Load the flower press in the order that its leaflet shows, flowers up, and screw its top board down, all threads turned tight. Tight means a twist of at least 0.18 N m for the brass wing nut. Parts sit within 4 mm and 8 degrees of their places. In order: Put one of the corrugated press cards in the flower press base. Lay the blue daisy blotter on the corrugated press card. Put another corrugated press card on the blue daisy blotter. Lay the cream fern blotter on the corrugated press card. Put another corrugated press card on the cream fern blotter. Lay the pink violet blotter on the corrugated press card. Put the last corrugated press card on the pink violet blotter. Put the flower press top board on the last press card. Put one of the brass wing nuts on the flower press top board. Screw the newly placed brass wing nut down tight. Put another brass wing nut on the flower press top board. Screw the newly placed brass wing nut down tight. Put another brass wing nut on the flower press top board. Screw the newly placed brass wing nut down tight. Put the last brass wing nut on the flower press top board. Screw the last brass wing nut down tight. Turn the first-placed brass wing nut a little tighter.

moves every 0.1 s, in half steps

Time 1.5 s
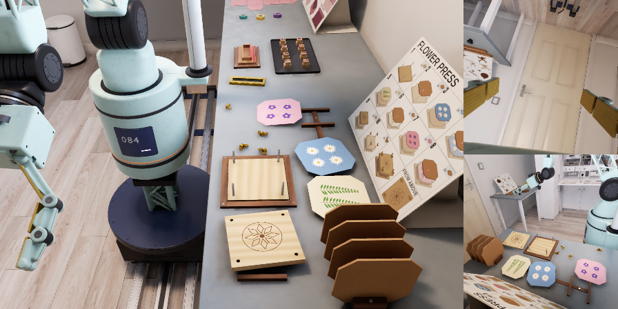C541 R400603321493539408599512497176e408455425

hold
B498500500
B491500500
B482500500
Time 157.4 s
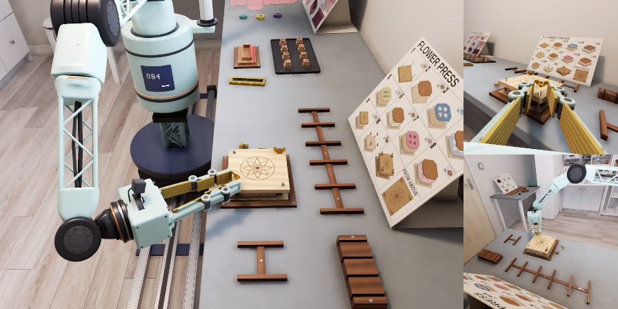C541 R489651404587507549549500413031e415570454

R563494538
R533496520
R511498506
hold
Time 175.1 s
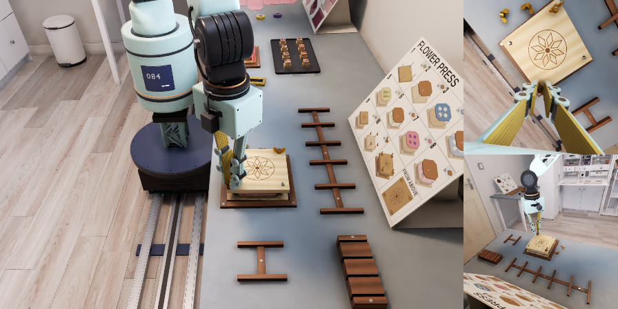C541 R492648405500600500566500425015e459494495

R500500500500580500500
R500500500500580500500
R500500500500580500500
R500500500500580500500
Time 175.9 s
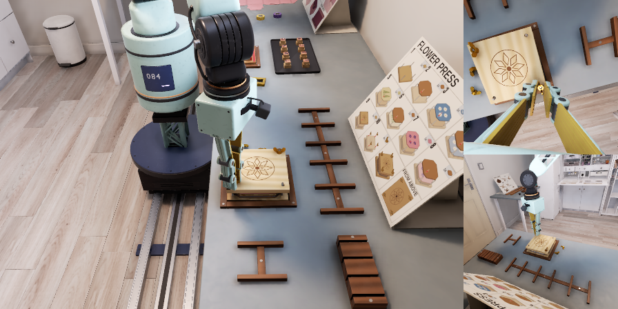C541 R492648405500600500451500413015e459494495

R500500500500582500500
R500500500500580500500
R500500500500580500500
R500500500500580500500
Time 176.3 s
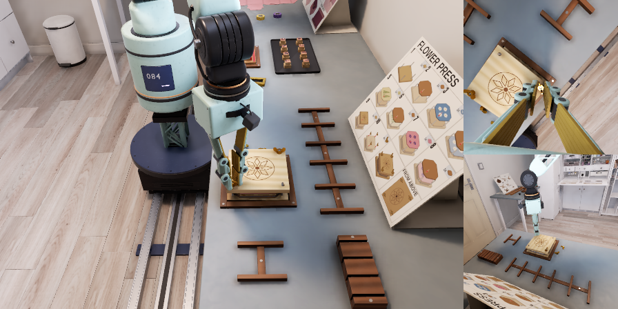C541 R492648405500600500410500457015e459494495

R500500500500580500500
R500500500500580500500
R500500500500580500500
R500500500500582500500
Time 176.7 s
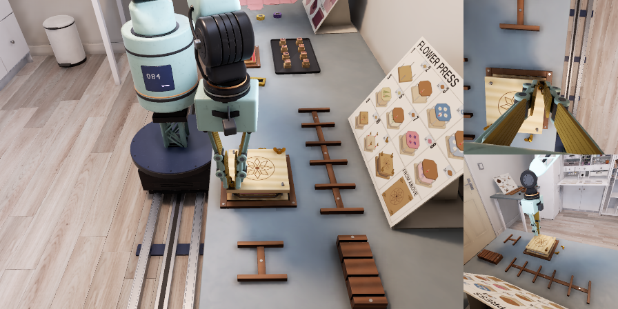C541 R492648405500600500401500517015e459494495

R500500500500582500500
R500500500500580500500
R500500500500580500500
R500500500500580500500
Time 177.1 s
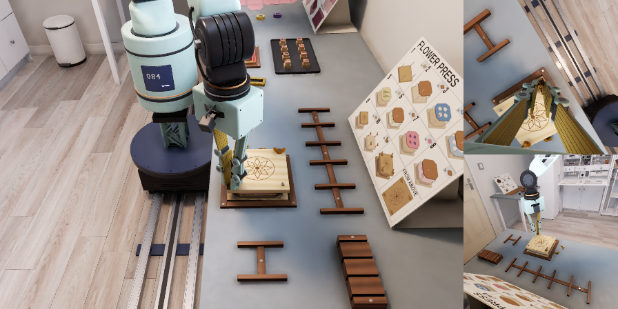C541 R492648405500600500430500571015e459494495

R500500500500580500500
R500500500500580500500
R500500500500580500500
R500500500500582500500
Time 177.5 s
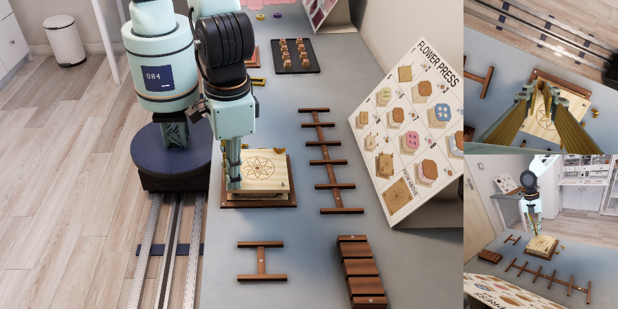C541 R492648405500600501484499599015e459494494

R500500500498582500500
R500500500498580500500
R500498500500580500500
R500500500500580500500
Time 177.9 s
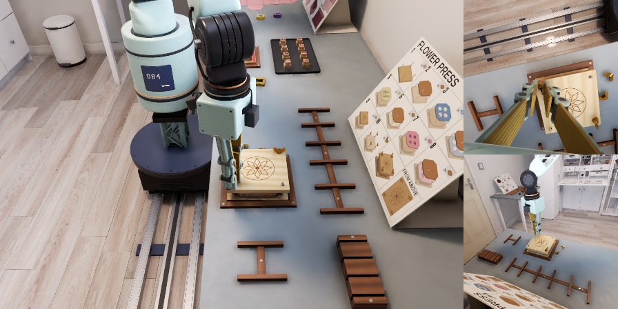C541 R492648405500600500544500590015e459494495

R500500500500580500500
R500500500500580500500
R500500500500570500500
R500500500500540500500
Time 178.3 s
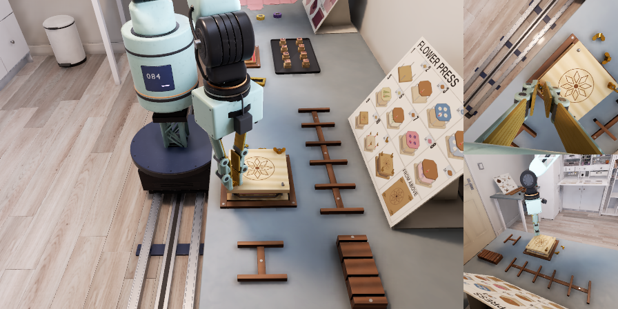C541 R492648405500600500584500554015e459494495

hold
hold
R500500500500466500523
R500500500500434500500
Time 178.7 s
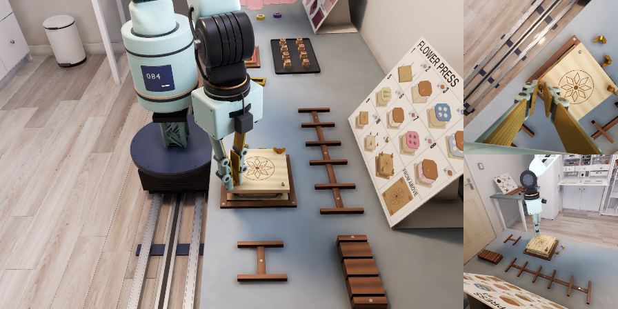C541 R492648405500600500575500566015e459494495

R500500500500420500500
R500500500500420500500
R500500500500422498500
R500500500500422498500
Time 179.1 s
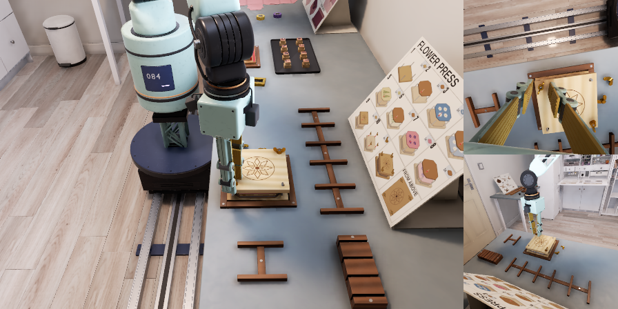C541 R492648405500600500524500597038e459494495

R498500500500422500500
R500500500500420500500
R500500500500420500500
R500500500500422500500
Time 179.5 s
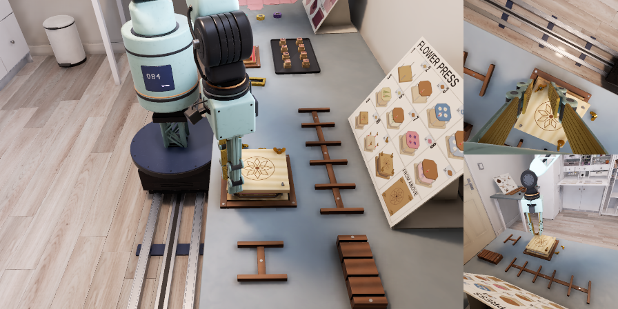C541 R492648405500600500471500596038e459494495

R500500500500422500500
R500500500500422500500
R500500500500422500500
R500500500500422500500
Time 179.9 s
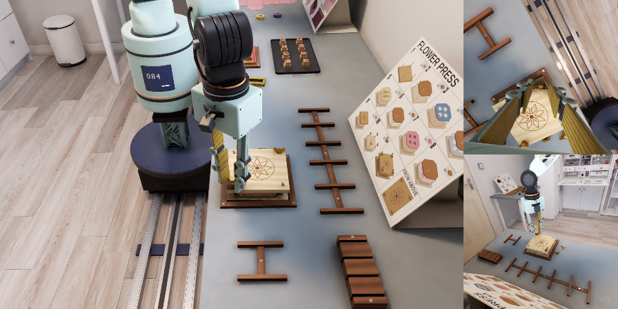C541 R492648405500600500418500557038e459494495

R500500500500422500500
R500500500500422500500
R500500500500422500500
R500500500500420500500
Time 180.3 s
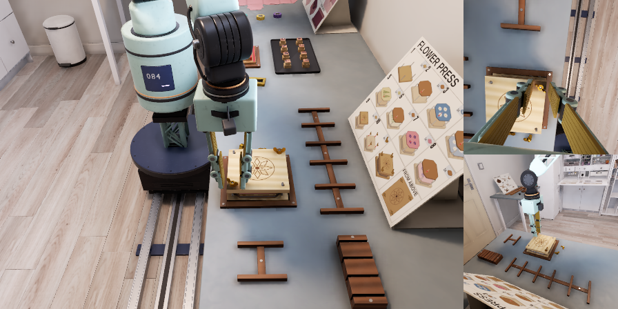C541 R492648405500600500400500500038e459494495

R500500500500420500500
R500500500500422500500
R500500500500422500500
R500500500500422500500
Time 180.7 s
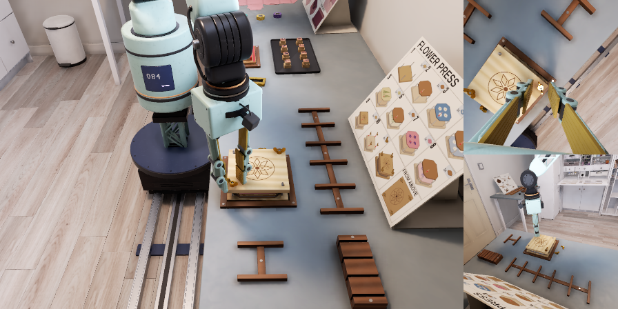C541 R492648405500600500418500443038e459494495

R500500500500422500500
R500500500500422500500
R500500500500422500500
R500500500500422500500
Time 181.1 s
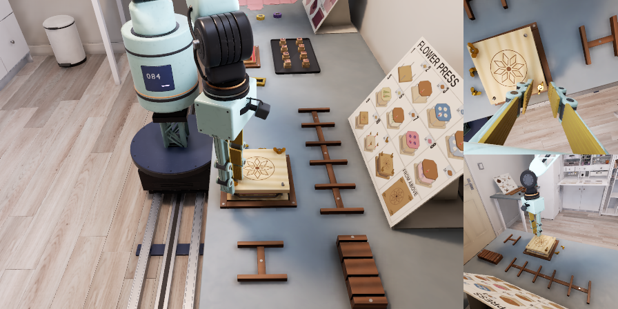C541 R492648405500600500464500407038e459494495

R500500500500420500500
R500500500500420500500
R500500500500422500500
R500500500500422500500
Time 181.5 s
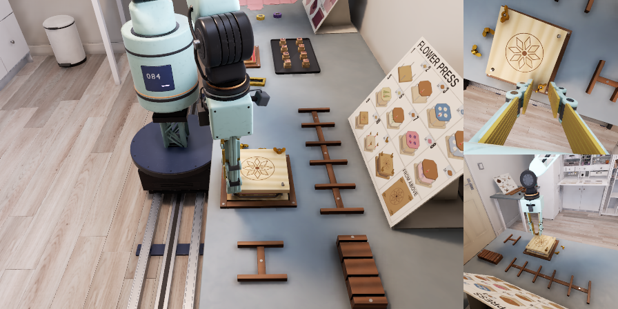C541 R492648405500600501517501401038e459494495

R500500500500422500500
R500500500500422500500
R500500500500422498500
R500500500500422498500
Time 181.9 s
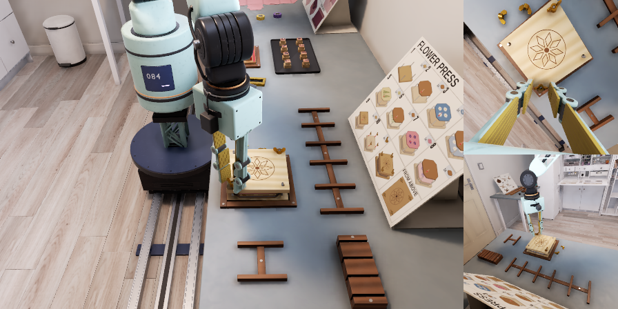C541 R492648405500600500575500434038e459494495

R500500500500422500500
R500500500500422500500
R500500500500420500500
R500500500500420500500
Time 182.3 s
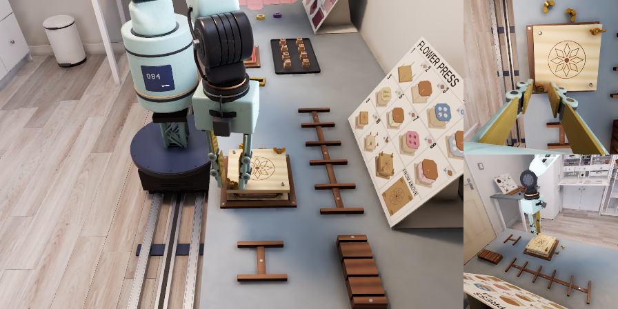C541 R492648405500600500599500488038e459494495

R502500500500428500500
R500500500500456500500
hold
R500500500500498500500
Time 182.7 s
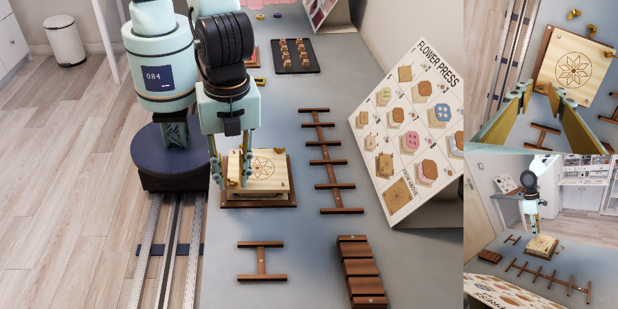C541 R492648405500600500599500516038e459494495

hold
hold
R500500500500502500476
hold
R500500500500504500500
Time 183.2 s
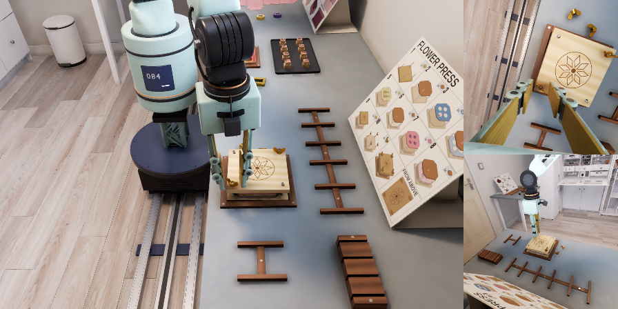C541 R492648405500600500599500515038e459494495

R500500500500512500500
R500500500500538500500
R500500500500566500500
R500500500500580500500
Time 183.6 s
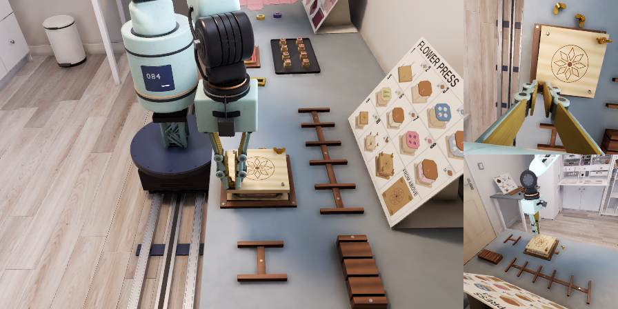C541 R492648405500600500600500495014e459494495

R500500500500584500500
R500500500500582500500
R500500500500582500500
R500500500500582500500
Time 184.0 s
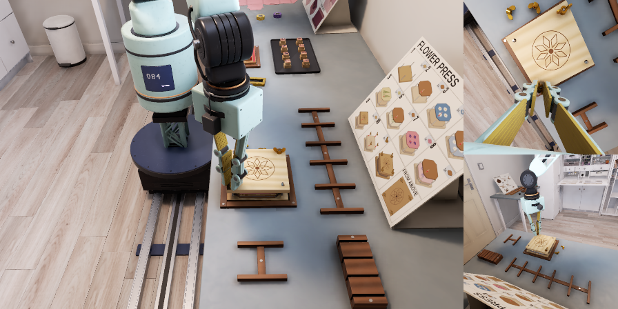C541 R492648405500600500578500437014e459494495

R500500500500582500500
R500500500500580500500
R500500500500582500500
R500500500500582500500
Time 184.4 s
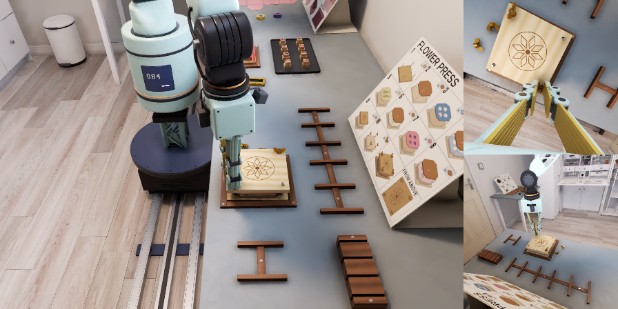C541 R492648405500600500519500402014e459494495

R500500500500582500500
R500500500500582500500
R500500500500582500500
R500500500500580500500
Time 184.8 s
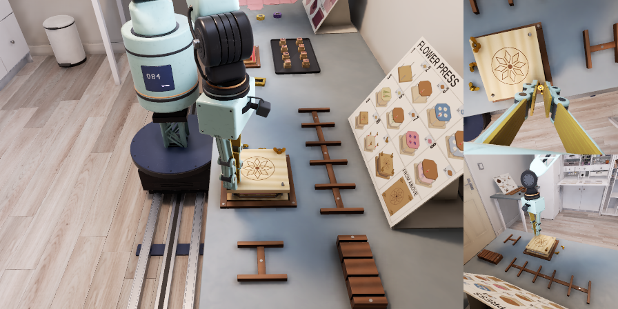C541 R492648405500600500457500410014e459494495

R500498500500582500500
R500498500500582500500
R500500500500582500500
R500500500502580500500
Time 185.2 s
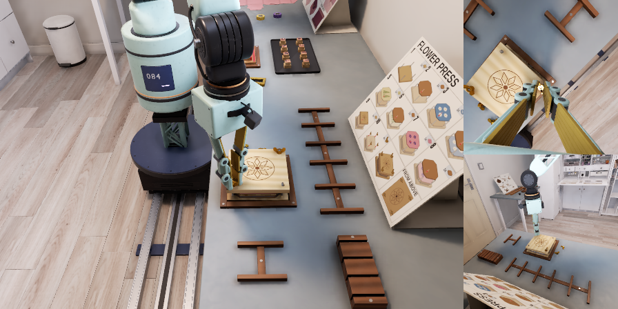C541 R492648405500600500412500452014e459494495

R500500500502580500500
R500500500500582500500
R500500500498582500500
R500500500500582500500
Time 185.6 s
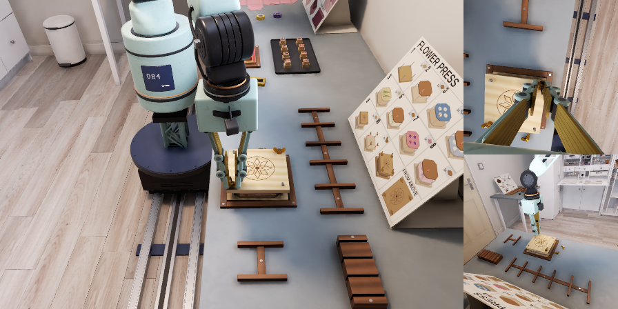C541 R492648405500600500401500512014e459494495

R500500500500582500500
R500500500500582500500
R500500500500580500500
R500500500500580500500
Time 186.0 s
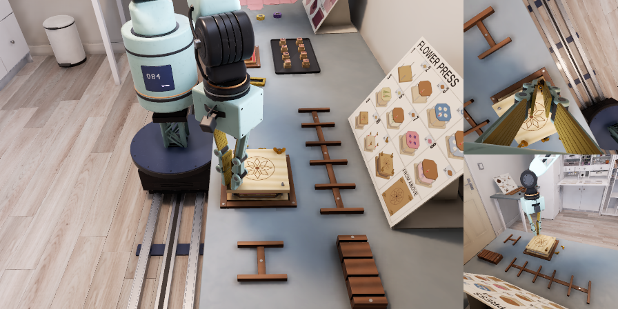C541 R492648405500600500426500568014e459494495

R500500500500582500500
R500500500500582500500
R500500500500582500500
R500500500500582500500
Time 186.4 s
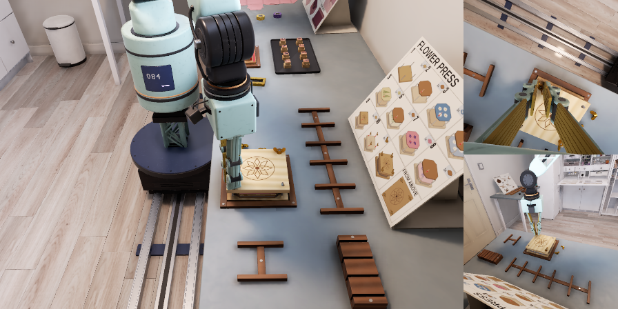C541 R492648405500600500480500598014e459494495

R500500500500582500500
R500500500500580500500
R500500500500580500500
R500500500498582500500
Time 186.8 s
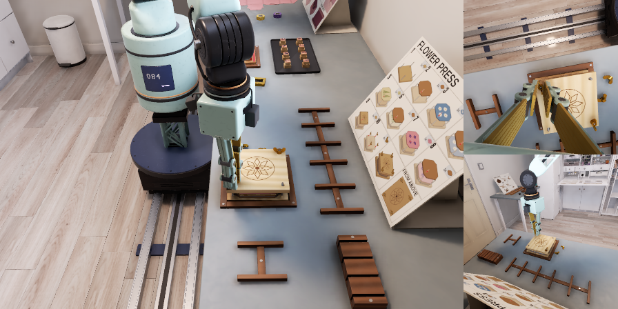C541 R492648405500600501533500594014e459494494

R500500500498582500500
R500500500500582500500
R500500500500562500500
R500500500500530500500
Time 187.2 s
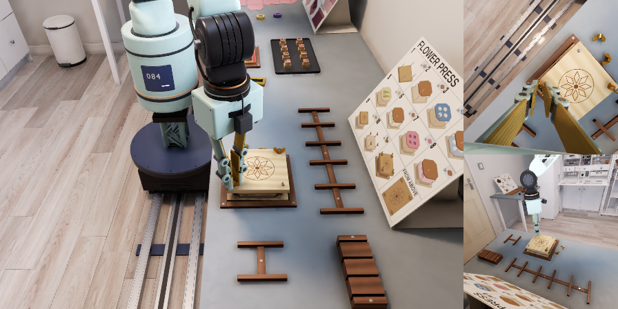C541 R492648405500600500584500555014e459494495

hold
hold
R500500500500464500524
R500500500500430500500
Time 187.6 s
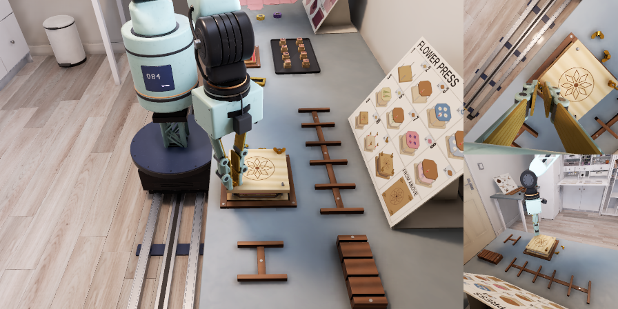C541 R492648405500600500580500560014e459494495

R500500500500418500500
R500500500500416500500
R500500500500418500500
R500500500500420500500
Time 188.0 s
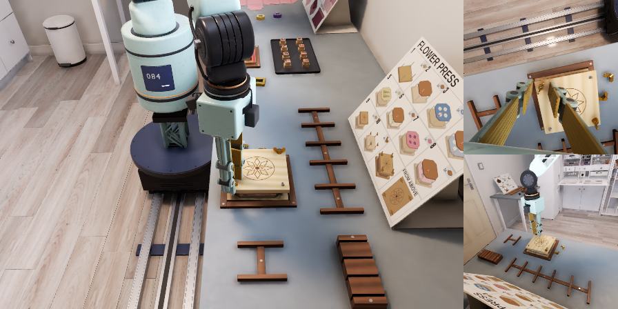C541 R492648405500600500536500593038e459494495

R500500500500418500500
R500500500500418500500
R500500500500418500500
R500500500502418500500
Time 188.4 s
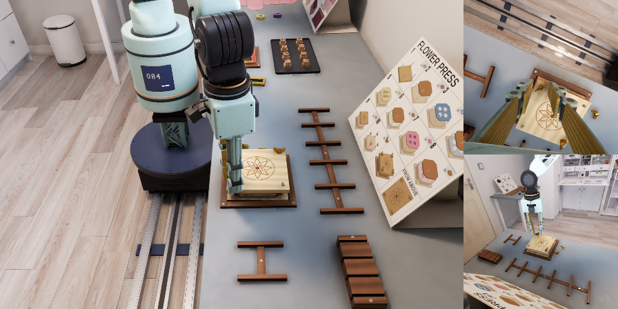C541 R492648405500600500467500594038e459494495

R500500500502420500500
R500500500500420500500
R500500500500418500500
R500500500500418500500
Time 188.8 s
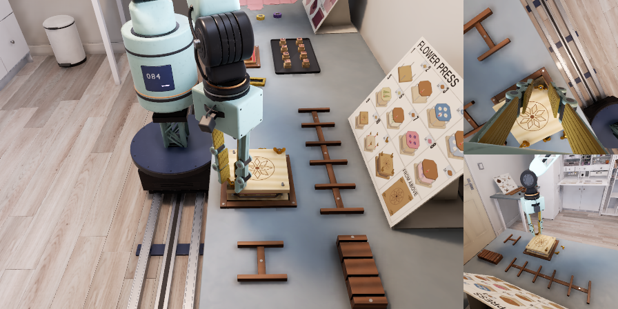C541 R492648405500600500418500557038e459494495

R500500500500418500500
R500498500500420500500
R500500500500420500500
R500502500500418500500
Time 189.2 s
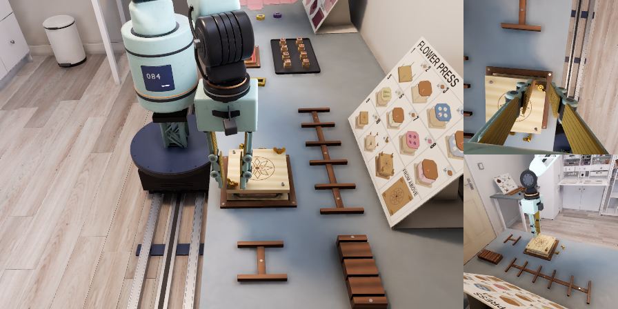C541 R492648405500600500400500499038e459494495

R500500500500418500500
R500500500500420500500
R500500500500420500500
R500500500500418500500
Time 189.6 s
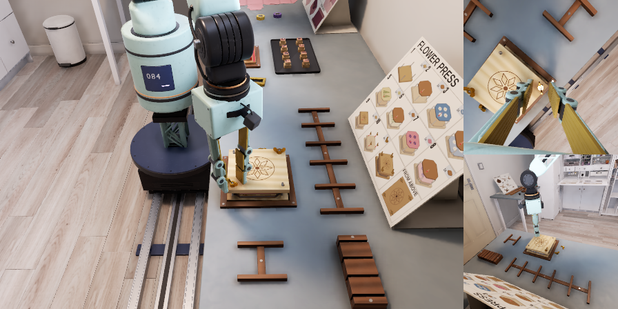C541 R492648405500600500419500441038e459494495

R500500500500418500500
R500500500500418500500
R500500500500420500500
R500500500500420500500
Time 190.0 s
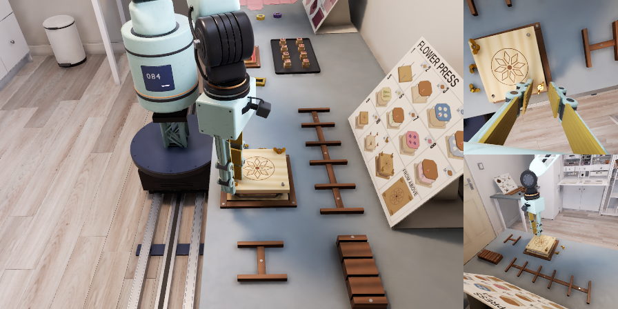C541 R492648405500600500469500405038e459494495

R500500500500418500500
R500500500500418500500
R500500500500420500500
R500500500500420500500
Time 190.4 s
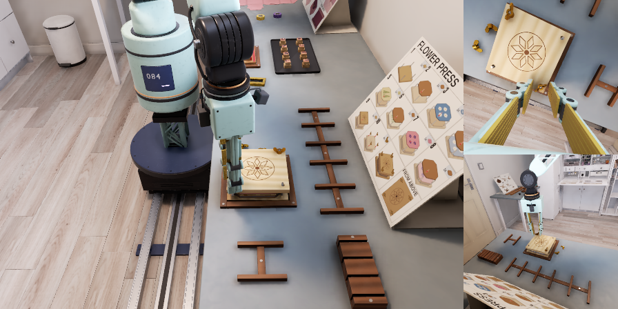C541 R492648405500600500524500403038e459494495

R500500500500418500500
R500500500500418500500
R500500500500420500500
R500500500500420500500
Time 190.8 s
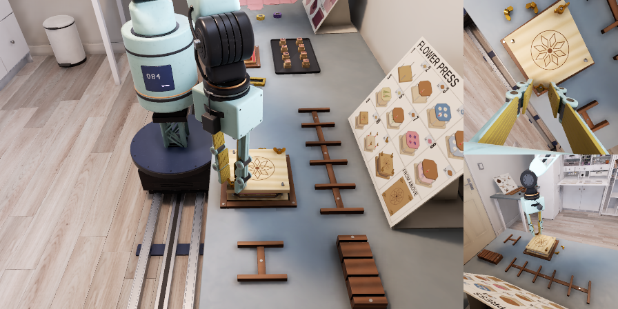C541 R492648405500600500581500441038e459494495

R500500500500418500500
R500500500500418500500
R500500500500418500500
R500500500500438500500
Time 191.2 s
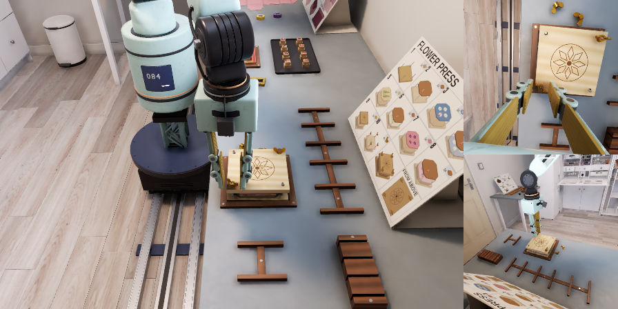C541 R492648405500600500600500500038e459494495

R500500500500472500500
hold
hold
R500500500500502500476
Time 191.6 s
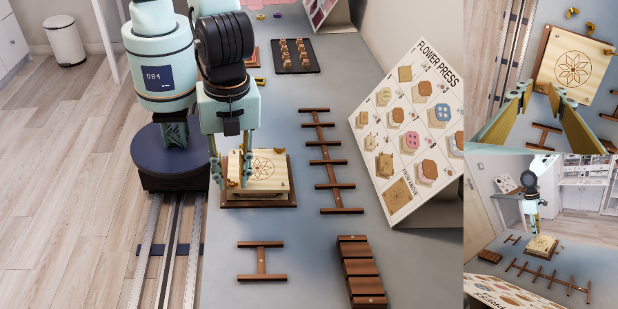C541 R492648405500600500599500512038e459494495

hold
R500500500500504500500
R500500500500510500500
R498500500500538500500
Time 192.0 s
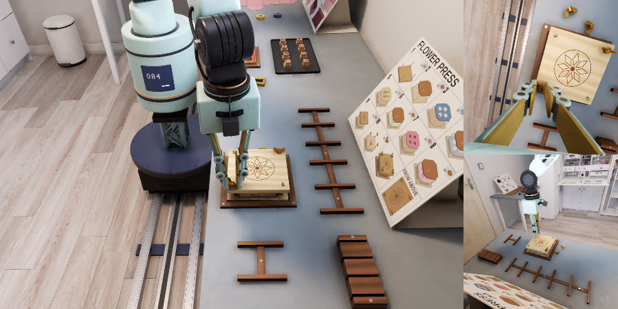C541 R492648405500600500600500510018e459494495

R500500500500566500500
R500500500500580500500
R500500500500582500500
R500500500500580500500
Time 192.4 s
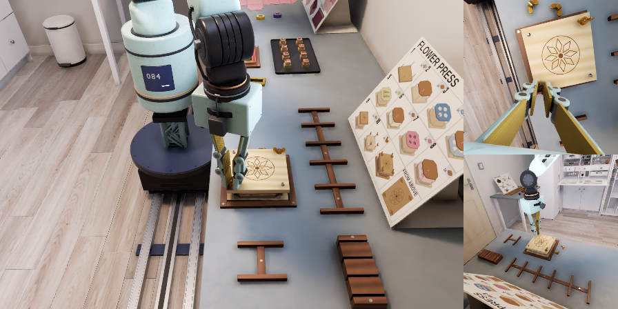C541 R492648405500600500589500455014e459494495

R500500500500580500500
R500500500500580500500
R500500500500580500500
R500500500500580500500
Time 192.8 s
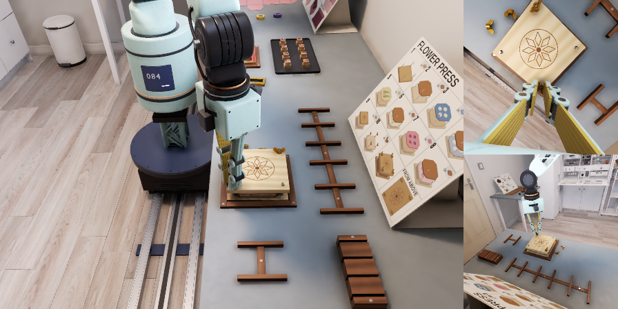C541 R492648405500600500547500412014e459494495

R500500500500580500500
R500500500500580500500
R500500500500580500500
R500500500500582500500
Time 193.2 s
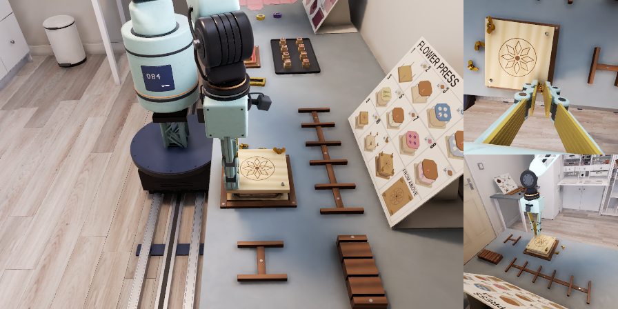C541 R492648405500600500487500401014e459494495

R500500500500582500500
R500500500500580500500
R500500500500580500500
R500498500500580500500
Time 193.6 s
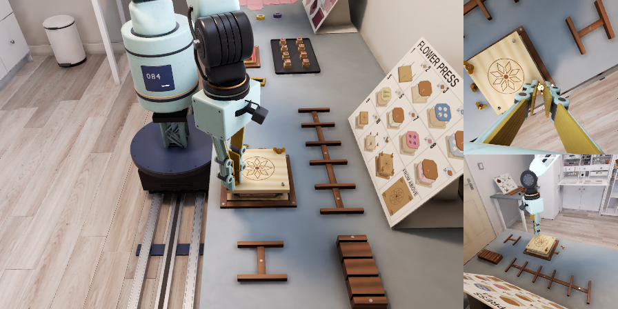C541 R492648405500600500432500427014e459494495

R500498500500580500500
R500500500500580500500
R500500500500580500500
R500500500500580500500
